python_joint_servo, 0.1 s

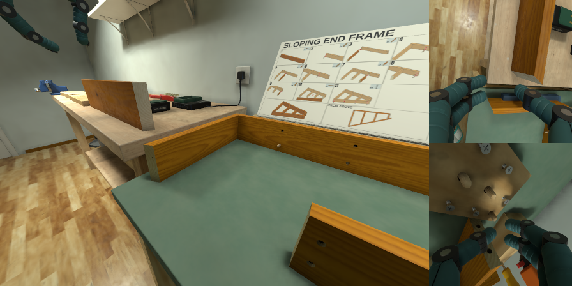R joints 80 75 -98 41 -90 97 -94, 353 -700 76, -61 -31 -73, -8 -89 45, 10, tips 0 -14 145, 12 14 146, -12 12 146. L joints 121 84 -89 108 -83 78 16, 521 279 298, 36 1 -93, 78 -56 29, 36, tips 0 27 146, 12 -26 146, -12 -26 147. Torso joints 456. Base. Head 0 25. Camera 198 0 234, 91 0 -42, 0 -100 0
right.servo_j([1.396, 1.311, -1.717, 0.718, -1.571, 1.686, -1.646])
right.gripper.move(0.010)
right.move_thumb(0.000, -0.014, 0.145)
right.move_index(0.012, 0.014, 0.146)
right.move_middle(-0.012, 0.012, 0.146)
left.servo_j([2.115, 1.462, -1.545, 1.883, -1.455, 1.368, 0.284])
left.gripper.move(0.036)
left.move_thumb(0.000, 0.027, 0.146)
left.move_index(0.012, -0.026, 0.146)
left.move_middle(-0.012, -0.026, 0.147)
torso.move(0.456)
base.move(0.000, 0.000, 0.000)
head.move(0.000, 0.435)

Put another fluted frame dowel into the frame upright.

right.servo_j([1.370, 1.286, -1.713, 0.687, -1.563, 1.665, -1.649])
right.gripper.move(0.005)
right.move_thumb(0.000, -0.010, 0.144)
right.move_index(0.012, 0.011, 0.145)
right.move_middle(-0.012, 0.008, 0.145)
left.move_thumb(0.000, 0.027, 0.145)
left.move_index(0.012, -0.027, 0.146)
left.move_middle(-0.012, -0.027, 0.146)
